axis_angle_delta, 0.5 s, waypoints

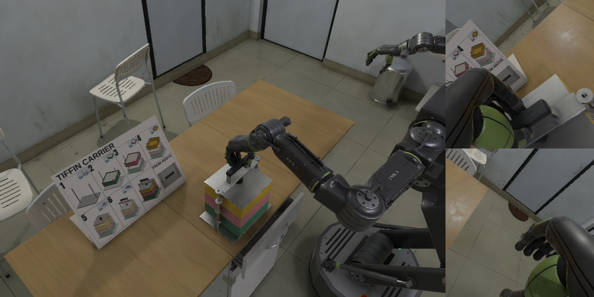R 420 -372 268, 22 -1 -98, 98 0 22, 55, tips 15 12 124, 21 81 126, 4 82 125, -13 82 121, -28 84 110. L 446 509 260, -2 2 -100, -100 -1 2, 14, tips 14 -30 124, 18 -58 125, 4 -58 125, -13 -58 121, -28 -55 109. Base. Camera -43 1105 1058, 50 -52 -69, -71 -71 1

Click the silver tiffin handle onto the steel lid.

right position: 0.0 0.0 0.0; gripper: 5.5; thumb: 0.0 0.0 0.0; index: 0.0 0.0 0.0; middle: 0.0 -0.1 0.0; ring: 0.0 0.0 0.0; little: 0.0 0.0 0.0
left position: -0.2 0.0 -1.7; rotation: -0.03 0.99 0.14 0.7; gripper: 0.0; thumb: 0.7 -4.3 -2.2; index: 0.2 2.5 -1.1; middle: 0.0 1.2 -0.5; ring: 0.0 0.4 -0.1; little: 0.1 0.3 -0.1
base: 0.0 0.0 0.0
